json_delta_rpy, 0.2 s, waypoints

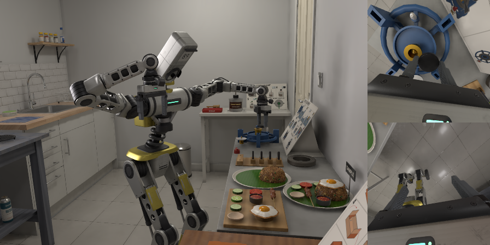R 301 -289 325, 0 0 -100, 0 -100 0, 110. L 263 606 127, 0 1 -100, 93 -35 0, 50. Base. Camera 1278 -1091 534, -70 69 -19, 71 70 -4

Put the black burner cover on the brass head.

{"right": {"position": {"x": -0.7, "y": -0.6, "z": 0.1}, "rotation": {"roll": 0.1, "pitch": -0.1, "yaw": 0.0}}, "left": {"position": {"x": 2.1, "y": -1.2, "z": 0.2}, "rotation": {"roll": 0.1, "pitch": 0.2, "yaw": -0.5}, "grip": 0.37}, "base": {"forward": 0.0, "left": 0.0, "turn_left": 3.4}}
